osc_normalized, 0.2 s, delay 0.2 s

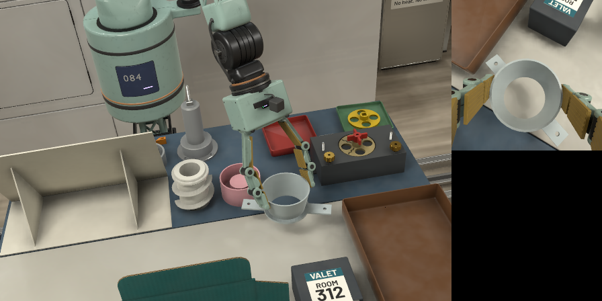R 853 340 121, 43 18 -88, 38 -92 0, 108. Camera 1817 170 1037, -78 4 -63, 13 99 -10

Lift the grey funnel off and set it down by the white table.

[-0.004, 0.007, -0.129, 0.000, 0.000, 0.001, -0.15]
